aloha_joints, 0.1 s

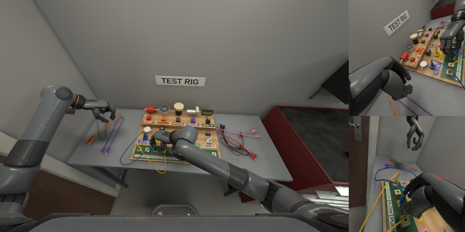R joints 17 29 -54 119 32 -52 21, 413 93 69, -12 32 -94, 64 75 17, 28, tips 17 24 124, 26 69 124, 6 69 124, -13 41 66. L joints 9 51 6 109 79 -86 -19, 515 340 178, -14 -11 -98, -74 67 2, 12, tips 17 -34 122, 25 -63 124, 6 -63 124, -13 -40 66. Torso joints 750. Base. Head 0 49. Camera 128 0 643, 66 0 -75, 0 -100 0
[0.154, 0.898, 0.112, 1.904, 1.385, -1.496, -0.340, 0.12, 0.017, -0.034, 0.122, 0.025, -0.063, 0.124, 0.006, -0.063, 0.124, -0.013, -0.040, 0.066, 0.292, 0.502, -0.951, 2.071, 0.558, -0.911, 0.359, 0.30, 0.017, 0.024, 0.124, 0.026, 0.069, 0.124, 0.006, 0.069, 0.124, -0.013, 0.041, 0.066, 0.750, 0.000, 0.000, 0.000, 0.000, 0.849]

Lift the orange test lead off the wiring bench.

[0.083, 0.893, 0.135, 1.922, 1.281, -1.419, -0.246, 0.22, 0.017, -0.028, 0.123, 0.025, -0.066, 0.124, 0.006, -0.065, 0.125, -0.013, -0.040, 0.067, 0.329, 0.524, -0.910, 2.131, 0.607, -0.976, 0.381, 0.29, 0.017, 0.025, 0.124, 0.025, 0.069, 0.125, 0.006, 0.069, 0.125, -0.013, 0.041, 0.066, 0.750, 0.000, 0.000, 0.001, 0.000, 0.848]
